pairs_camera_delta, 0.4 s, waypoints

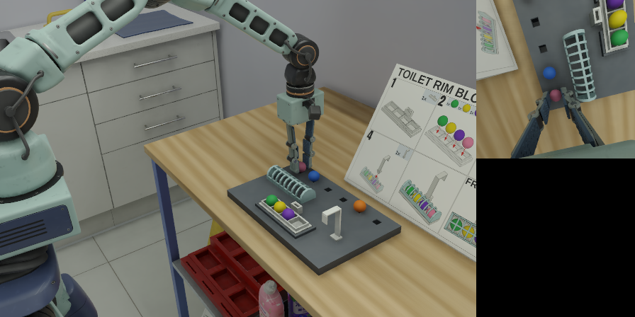R 154 7 1267, 7 87 50, -85 31 -43, 26. Base. Camera 693, -7 -87 -50

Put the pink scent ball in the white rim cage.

position x=-1 y=-12 z=-10 grip=-3
